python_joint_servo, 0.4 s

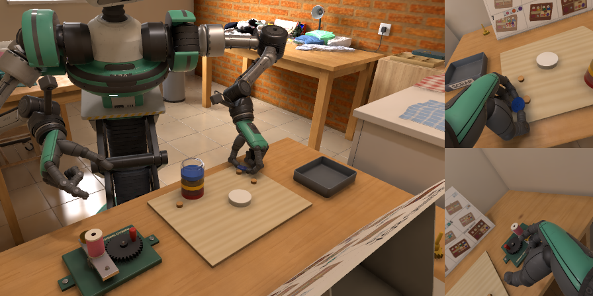R joints 43 40 -34 120 24 -58 113, 608 -77 113, 43 80 -42, 83 -53 -16, 47, tips 15 5 124, 15 89 125, 6 44 74, -10 40 66, -22 39 60. L joints 125 86 -129 132 40 -54 101, 495 279 4, 17 -31 -93, -87 -49 1, 14, tips 17 -26 107, 17 -66 108, 6 -44 67, -10 -40 60, -21 -40 54. Torso joints 160. Base. Camera 1195 -14 478, -84 28 -47, 30 95 4
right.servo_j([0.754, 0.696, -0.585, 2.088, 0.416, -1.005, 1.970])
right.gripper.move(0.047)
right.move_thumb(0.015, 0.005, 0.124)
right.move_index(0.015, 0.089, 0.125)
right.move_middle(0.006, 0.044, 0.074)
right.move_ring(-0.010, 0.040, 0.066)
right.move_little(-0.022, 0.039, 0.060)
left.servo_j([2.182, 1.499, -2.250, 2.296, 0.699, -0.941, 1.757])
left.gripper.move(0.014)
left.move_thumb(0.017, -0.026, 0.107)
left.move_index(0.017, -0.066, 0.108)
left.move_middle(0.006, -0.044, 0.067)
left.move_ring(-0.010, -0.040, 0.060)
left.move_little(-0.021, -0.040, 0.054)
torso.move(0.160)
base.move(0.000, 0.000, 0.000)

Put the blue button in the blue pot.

right.servo_j([0.753, 0.696, -0.584, 2.088, 0.417, -1.005, 1.970])
right.move_middle(0.006, 0.043, 0.075)
right.move_ring(-0.010, 0.040, 0.067)
right.move_little(-0.020, 0.039, 0.060)
left.servo_j([2.216, 1.387, -2.197, 2.296, 0.806, -1.120, 1.806])
left.gripper.move(0.011)
left.move_thumb(0.017, -0.027, 0.106)
left.move_index(0.018, -0.061, 0.106)
left.move_middle(0.006, -0.044, 0.065)
left.move_ring(-0.010, -0.042, 0.058)
left.move_little(-0.021, -0.041, 0.053)
